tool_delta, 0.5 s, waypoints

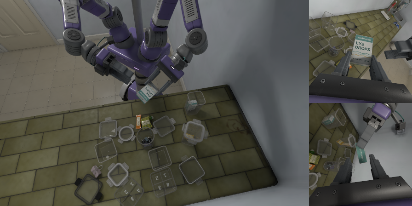R -108 434 340, 83 40 -40, 34 -92 -21, 47. L -12 466 314, -69 58 -44, -70 -35 62, 48. Camera 802, -1 88 47, 100 2 0

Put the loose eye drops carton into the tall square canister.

R499502522500500498500 L487509484493496500497
